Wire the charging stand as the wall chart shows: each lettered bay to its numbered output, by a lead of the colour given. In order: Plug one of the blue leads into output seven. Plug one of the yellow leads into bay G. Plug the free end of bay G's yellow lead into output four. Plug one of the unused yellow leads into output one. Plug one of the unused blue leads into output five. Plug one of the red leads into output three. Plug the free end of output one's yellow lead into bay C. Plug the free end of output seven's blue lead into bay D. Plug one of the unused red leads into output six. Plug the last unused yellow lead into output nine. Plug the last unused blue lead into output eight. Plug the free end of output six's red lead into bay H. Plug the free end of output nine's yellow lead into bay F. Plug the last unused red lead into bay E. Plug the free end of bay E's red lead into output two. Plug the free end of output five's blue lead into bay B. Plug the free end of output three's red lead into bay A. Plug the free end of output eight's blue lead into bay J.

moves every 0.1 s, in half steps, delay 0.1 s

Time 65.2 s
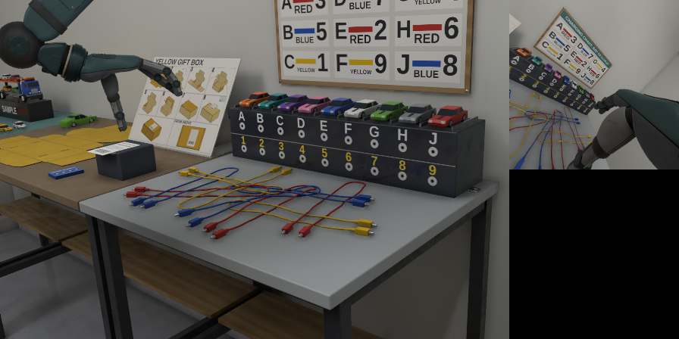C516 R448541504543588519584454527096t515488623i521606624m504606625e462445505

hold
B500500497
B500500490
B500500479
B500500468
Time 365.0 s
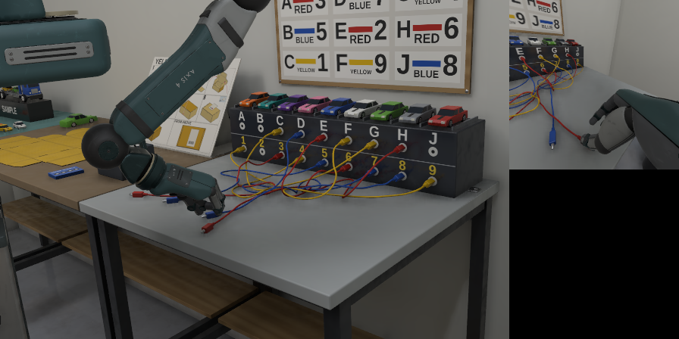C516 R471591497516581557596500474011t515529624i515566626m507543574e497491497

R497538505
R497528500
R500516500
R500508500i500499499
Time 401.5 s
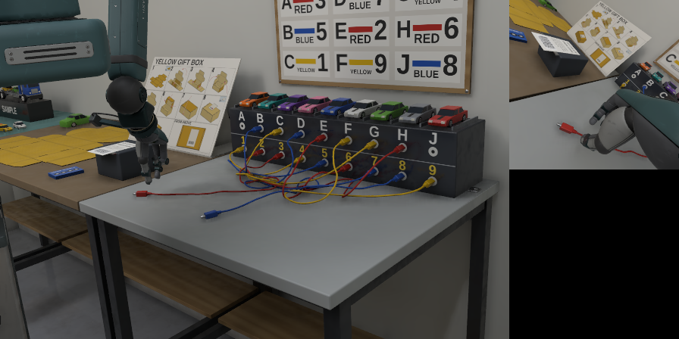C516 R435589555490599504537500593011t515528624i515566626m506544574e438451545

R459526513500486500500
R462536512500486500500
R475538507500492500500
R489532502
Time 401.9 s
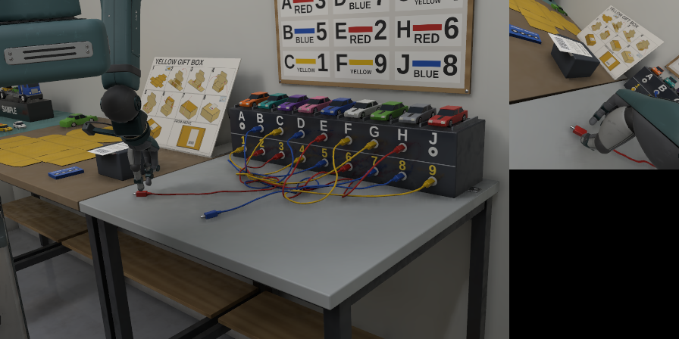C516 R429593557490599503530500595010t515529624i515565626m506544574e433455548

R497524500
R500514500
R500506500
hold
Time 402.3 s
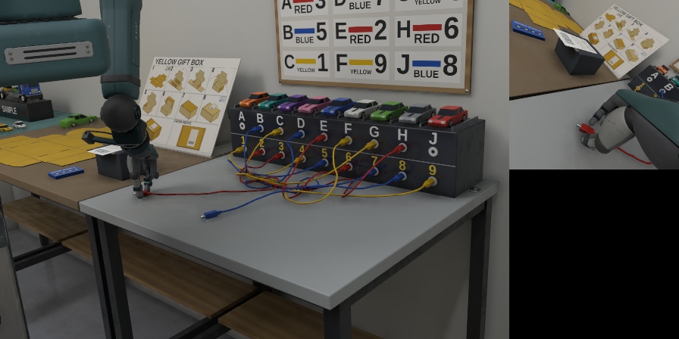C516 R428598558490599503529500596010t515529624i516564625m506544574e432460549

hold
Rt500504500i500495500
hold
Rt500505500i500495500
Rt500505500i501493500
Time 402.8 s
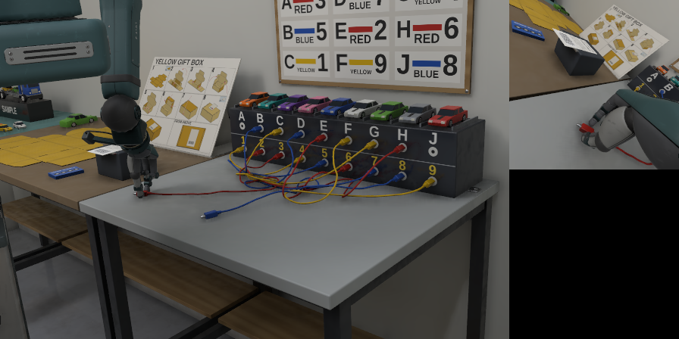C516 R428598558490599503529500596007t515531624i515563626m506544574e432460549

Rt500504500i501493500
Rt500504500i501492499
Rt500500499i501492499
Rt500504498i501491497m500500499
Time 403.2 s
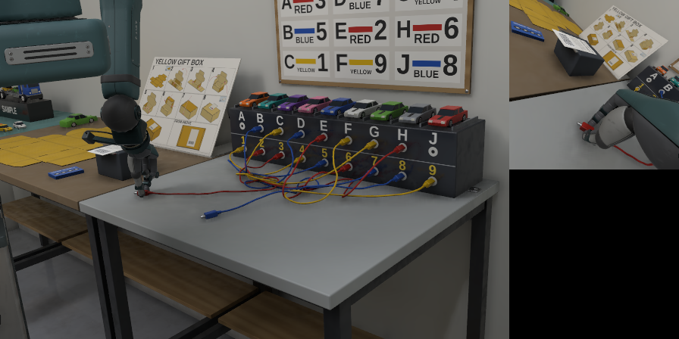C516 R428598558490599504529499596002t515535625i515560627m506544574e432460549

Rt501507498i502489496m500500497
hold
R499508494500510507500m500500497
R502508494506528519500m500500497
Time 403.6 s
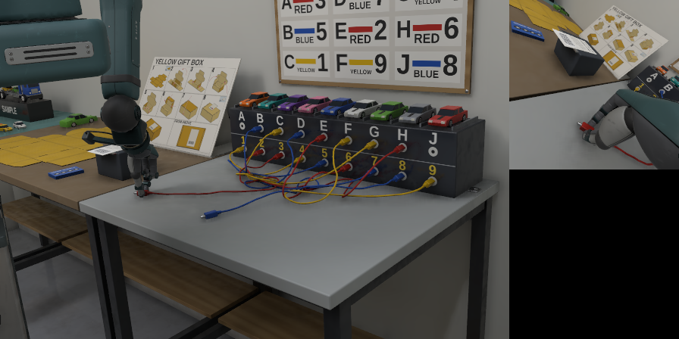C516 R428598558490599504529499596000t515536624i516558626m506544572e432460549

R504508491510540527500m500500497
R504508491514546532500m500500497
R504510491519546533500
R504510491523544533500m500500497
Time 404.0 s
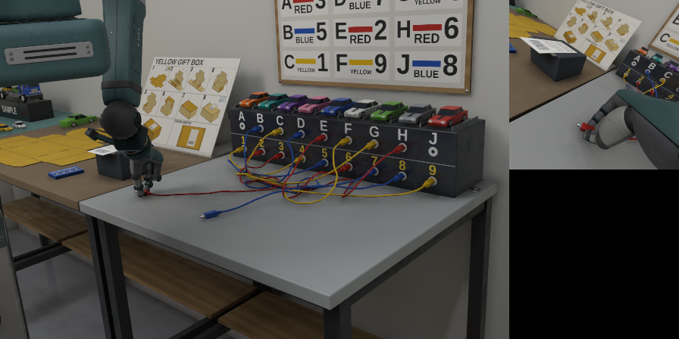C516 R428598557474595518554499584000t514536624i516558626m506544568e434464549

R504512491527542534500
R503514492531538532500
R503514492536534532500i501489497m500500498
R501514491539532532500
